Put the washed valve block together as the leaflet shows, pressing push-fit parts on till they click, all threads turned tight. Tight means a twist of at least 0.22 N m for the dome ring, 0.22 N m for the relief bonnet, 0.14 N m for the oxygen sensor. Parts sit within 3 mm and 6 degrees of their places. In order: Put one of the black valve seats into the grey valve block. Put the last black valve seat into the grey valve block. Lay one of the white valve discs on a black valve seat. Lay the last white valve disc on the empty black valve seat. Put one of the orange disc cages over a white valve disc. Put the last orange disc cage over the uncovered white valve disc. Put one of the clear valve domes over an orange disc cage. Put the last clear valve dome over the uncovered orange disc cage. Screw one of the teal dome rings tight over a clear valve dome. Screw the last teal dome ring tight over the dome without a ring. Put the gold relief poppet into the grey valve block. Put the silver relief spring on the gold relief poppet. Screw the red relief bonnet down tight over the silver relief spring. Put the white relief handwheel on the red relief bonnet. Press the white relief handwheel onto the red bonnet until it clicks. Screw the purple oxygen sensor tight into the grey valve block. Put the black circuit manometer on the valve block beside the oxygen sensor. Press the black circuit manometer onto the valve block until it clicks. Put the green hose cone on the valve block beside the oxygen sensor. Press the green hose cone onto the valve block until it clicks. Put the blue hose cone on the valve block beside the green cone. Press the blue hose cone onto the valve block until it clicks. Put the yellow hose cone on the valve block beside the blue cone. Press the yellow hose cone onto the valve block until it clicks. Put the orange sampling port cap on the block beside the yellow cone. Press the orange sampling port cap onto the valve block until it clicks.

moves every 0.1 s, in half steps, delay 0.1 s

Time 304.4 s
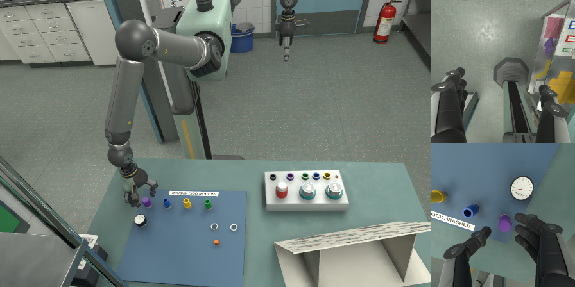C545 R402714401500600500406500466042t500469645i523529647m500529647r477529647e438577424 L563677570499600500485500401126t500576645i523426647m500426647r477426647e554585641

R501508502
hold
hold
hold
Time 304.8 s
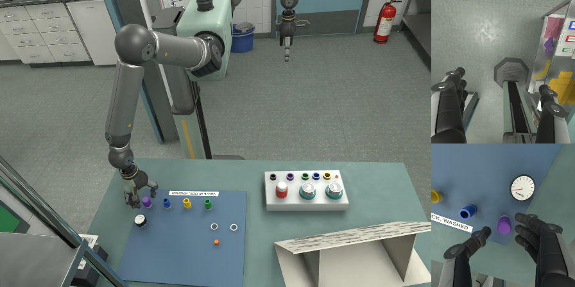C545 R402717401500600500406500465042t500469645i523529647m500529647r477529647e437579423 L563677570499600500485500401126t500576645i523426647m500426647r477426647e554585641

hold
hold
hold
R494512507
R492526511
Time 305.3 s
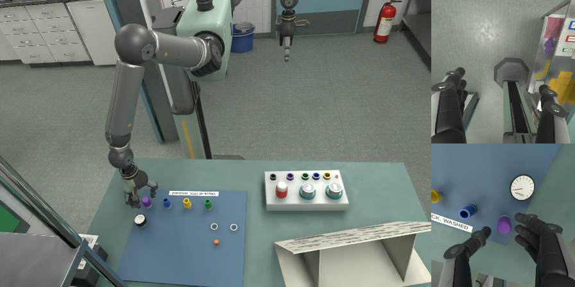C545 R402717401500600500406500466042t500469645i523529647m500529647r477529647e437579423 L563677570499600500485500401126t500576645i523426647m500426647r477426647e554585641

R493530508
R495524504
R499514503
hold
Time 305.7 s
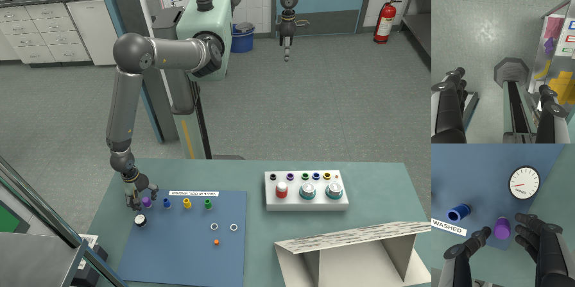C545 R401723402500600500406500465042t500469645i523529647m500529647r477529647e434584421 L563677570499600500485500401126t500576645i523426647m500426647r477426647e554585641

hold
Rt500502500i500497500m500498500r500497500
Rt500505500i500494500m500494500r500494500
Rt500509500m500491500
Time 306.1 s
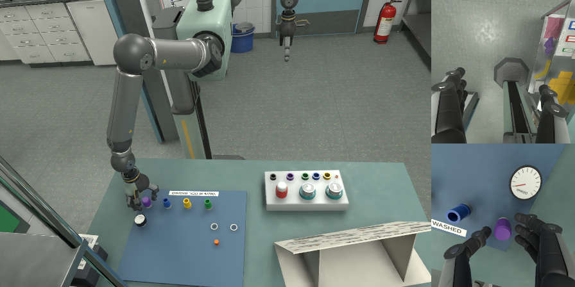C545 R401723402500600500406500465041t500470645i523528647m500528647r477528647e434584420 L563677571499600500485500401126t500576645i523426647m500426647r477426647e554585641

Rt500505500i500494500m500495500r500494500
Rt500505500i500494500m500495500r500494500
Rt500501500i500499500m500499500r500499500
Rt500505499i500498499m500497499r500498499
